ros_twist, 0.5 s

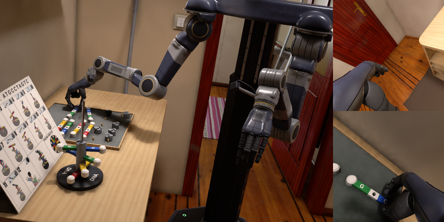R 151 -726 789, 0 0 -100, 35 -94 0, 22, tips 15 28 124, 23 66 126, 6 66 126, -10 40 66, -21 39 60. L 472 125 951, 0 0 -100, -100 0 0, 96, tips 15 12 123, 21 -106 124, 4 -106 125, -13 -107 122, -28 -104 102. Base. Camera 1460 254 1417, -87 -35 -35, -41 90 12

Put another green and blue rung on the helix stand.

right_twist: {linear: {x: 0.001, y: 0.001, z: -0.026}, angular: {x: 0.00, y: 0.00, z: 0.00}}
right_gripper: {position: 0.023}
right_thumb: {thumb_x: 0.000, thumb_y: 0.000, thumb_z: 0.000}
right_index: {index_x: 0.000, index_y: 0.000, index_z: 0.000}
right_middle: {middle_x: 0.000, middle_y: 0.000, middle_z: 0.000}
right_ring: {ring_x: 0.000, ring_y: 0.000, ring_z: 0.000}
right_little: {little_x: 0.000, little_y: 0.000, little_z: 0.000}
left_twist: {linear: {x: 0.000, y: 0.000, z: 0.000}, angular: {x: 0.00, y: 0.00, z: 0.00}}
left_gripper: {position: 0.096}
left_thumb: {thumb_x: 0.000, thumb_y: 0.000, thumb_z: 0.000}
left_index: {index_x: 0.000, index_y: 0.000, index_z: 0.000}
left_middle: {middle_x: 0.000, middle_y: 0.000, middle_z: 0.000}
left_ring: {ring_x: 0.000, ring_y: 0.000, ring_z: 0.000}
left_little: {little_x: 0.000, little_y: 0.000, little_z: 0.000}
cmd_vel: {linear: {x: 0.000, y: 0.000}, angular: {z: 0.000}}
